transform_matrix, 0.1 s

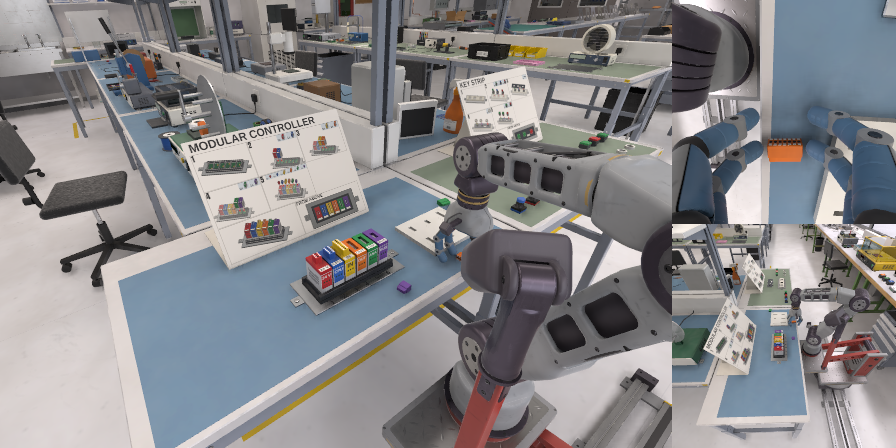R 475 -65 18, 0 -2 -100, 100 8 0, 45, tips 18 -30 147, 18 30 147, -18 30 146, -18 -30 146. Base. Camera 137 493 520, 69 -46 -55, -57 -82 -4
matrix: -0.085 0.996 -0.002 0.475 0.996 0.085 -0.016 -0.065 -0.016 -0.003 -1.000 0.018; gripper: 0.045; thumb: 0.018 -0.030 0.147; index: 0.018 0.030 0.147; middle: -0.018 0.030 0.146; ring: -0.018 -0.030 0.146
base: 0.000 0.000 0.000

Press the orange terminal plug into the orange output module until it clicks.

matrix: -0.085 0.996 -0.003 0.475 0.996 0.085 -0.018 -0.065 -0.017 -0.005 -1.000 0.018; gripper: 0.044; thumb: 0.018 -0.028 0.147; index: 0.018 0.029 0.147; middle: -0.018 0.029 0.147; ring: -0.018 -0.028 0.147
